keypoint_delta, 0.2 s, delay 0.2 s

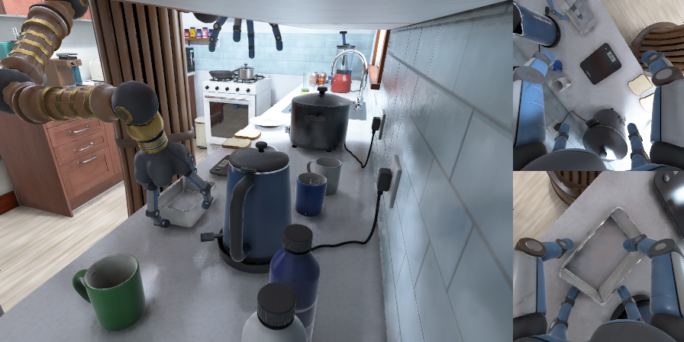R -195 383 644, 11 94 33, 95 0 -31, 127, tips 0 -73 179, 72 0 179, 0 73 179, -73 0 179. L -36 32 1007, -1 97 -26, -98 3 18, 195, tips 0 110 179, 110 0 179, 0 -110 179, -110 0 179. Camera 434, 0 43 91, 100 -1 0

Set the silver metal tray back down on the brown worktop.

R485427474501495513509495509t500497500i503500500m500503500r497500500 L500500500499500500499500500
